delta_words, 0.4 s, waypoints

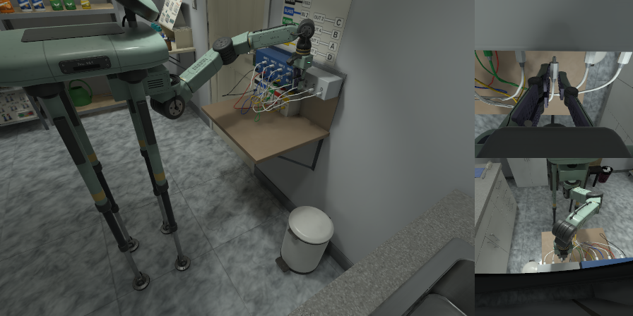R 306 457 1129, 5 100 4, 52 1 -85, 12. Base. Camera 1495, 2 63 78, 100 -2 0

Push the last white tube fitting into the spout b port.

R right 11 down 1 away 5 ccw 1 close 12 B500500500
